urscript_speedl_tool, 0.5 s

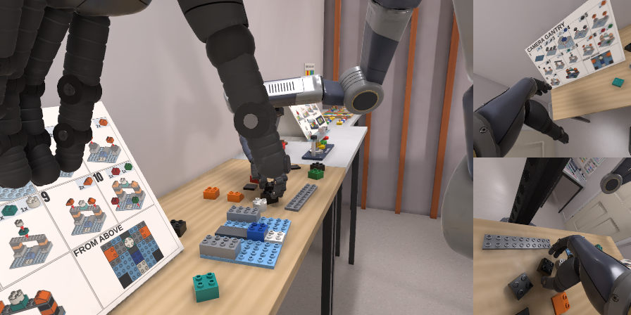R 64 262 688, 0 100 0, 43 0 -90, 51, tips 15 14 124, 23 80 125, 6 80 125, -10 40 66, -21 39 60. L -44 37 154, 0 100 0, 98 0 -20, 96, tips 15 12 123, 21 -106 124, 4 -106 125, -13 -107 122, -28 -104 102. Base. Camera 296, -1 26 97, 100 5 0

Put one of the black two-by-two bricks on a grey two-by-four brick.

speedl(in_tool([0.000, -0.001, 0.021, 0.00, 0.00, 0.00]), a=5) # right
rq_move(135) # right
set_thumb([-0.001, -0.009, 0.001]) # right
set_index([0.000, -0.002, 0.000]) # right
set_middle([0.000, 0.000, 0.002]) # right
set_ring([0.000, 0.000, 0.000]) # right
set_little([0.000, 0.000, 0.002]) # right
speedl(in_tool([0.000, 0.000, 0.000, 0.00, 0.00, 0.00]), a=5) # left
rq_move(0) # left
set_thumb([0.000, 0.000, 0.000]) # left
set_index([0.000, 0.000, 0.000]) # left
set_middle([0.000, 0.000, 0.000]) # left
set_ring([0.000, 0.000, 0.000]) # left
set_little([0.000, 0.000, 0.000]) # left
set_base([0.000, 0.000, 0.000])
